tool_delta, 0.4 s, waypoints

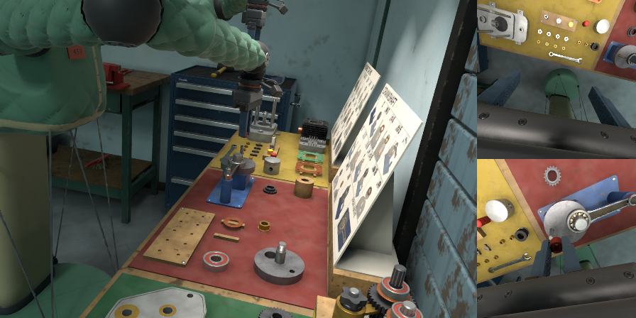R 51 320 1099, 0 100 -1, -38 -1 -93, 18. L 59 113 1377, 0 100 0, -20 0 -98, 110. Base. Camera 475, 4 35 94, 99 -11 0

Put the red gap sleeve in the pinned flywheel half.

R495487523501500500495 L500501500
